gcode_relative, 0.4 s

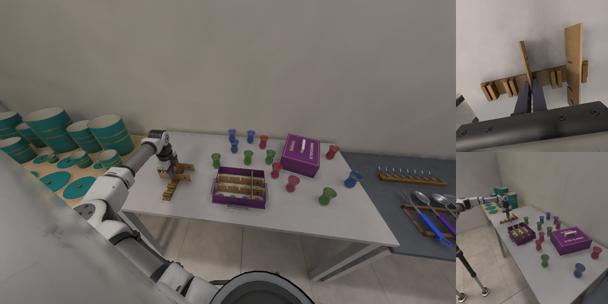R 546 527 48, 1 0 -100, 93 37 0, 5. Base. Camera 244 41 628, 66 37 -65, 49 -87 0

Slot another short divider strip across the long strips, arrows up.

G91 G1 X0.1 Y0.0 Z10.0 A0.0 B0.0 C0.0 S0.0
